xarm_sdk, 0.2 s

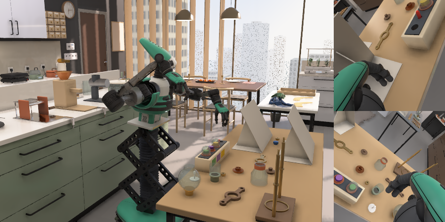R 364 -377 1177, -1 0 -100, 100 -1 -1, 64, tips 15 7 124, 24 86 126, 7 86 125, -10 41 66, -22 39 59. L 433 175 914, 1 0 -100, -82 58 -1, 64, tips 15 -7 124, 24 -86 126, 6 -86 125, -10 -41 66, -21 -39 59. Base. Camera 1040 -1907 1470, -43 88 -21, 90 44 0
right.set_servo_cartesian([363.9, -376.8, 1176.8, -179.5, -0.1, 89.4])
right.set_gripper_position(565)
right.move_thumb(15.0, 7.4, 124.3)
right.move_index(23.9, 86.0, 125.6)
right.move_middle(6.6, 86.4, 125.3)
right.move_ring(-10.2, 40.6, 65.8)
right.move_little(-21.6, 38.8, 59.5)
left.set_servo_cartesian([432.7, 175.3, 914.5, -179.7, 0.3, -125.3])
left.set_gripper_position(569)
left.move_thumb(15.3, -6.8, 124.4)
left.move_index(24.0, -86.1, 125.5)
left.move_middle(6.3, -86.0, 125.4)
left.move_ring(-9.6, -40.7, 66.1)
left.move_little(-21.1, -39.0, 59.2)
base.move(0.0, 0.0, 0.0)

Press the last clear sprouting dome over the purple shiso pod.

right.set_servo_cartesian([363.8, -377.0, 1176.7, -179.5, 0.0, 89.4])
right.set_gripper_position(564)
right.move_thumb(15.0, 7.1, 124.3)
right.move_index(23.9, 86.8, 125.6)
right.move_middle(6.6, 86.3, 125.3)
right.move_ring(-10.3, 40.7, 65.8)
right.move_little(-21.1, 39.3, 59.1)
left.set_servo_cartesian([437.2, 233.8, 912.2, -179.7, 0.3, -126.3])
left.set_gripper_position(572)
left.move_thumb(15.4, -6.4, 124.4)
left.move_index(23.9, -86.2, 125.5)
left.move_middle(6.3, -86.7, 125.3)
left.move_ring(-9.6, -40.7, 66.2)
left.move_little(-20.8, -38.9, 59.1)
base.move(0.0, 0.1, 0.0)
